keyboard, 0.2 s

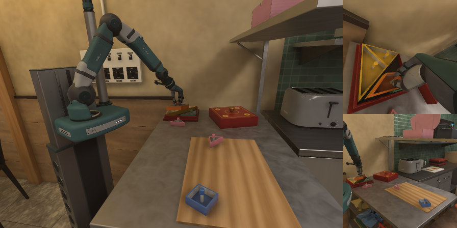R 26 314 1140, 2 100 3, 80 -4 60, 6, tips 15 35 125, 22 58 125, 4 55 126. Base. Camera 431, -1 32 95, 100 4 0

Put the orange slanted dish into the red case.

> f4 x6
